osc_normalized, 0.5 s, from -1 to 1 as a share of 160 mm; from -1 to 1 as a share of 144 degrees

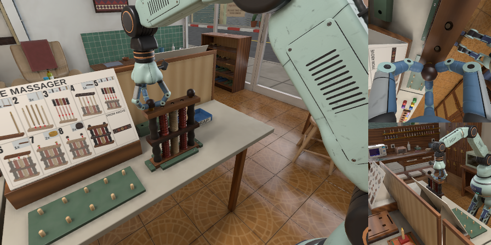R 550 83 1079, 0 1 -100, -99 15 1, 26, tips 0 -22 131, 18 9 131, -18 9 131. Base. Camera 31 322 1360, 69 -50 -53, -59 -80 -2

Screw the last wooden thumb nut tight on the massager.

[0.009, 0.007, -0.014, 0.000, 0.000, 0.000, 0.85, 0.000, 0.017, -0.008, -0.014, -0.012, -0.012, 0.019, -0.008, -0.013, 0.000, 0.000, 0.000]
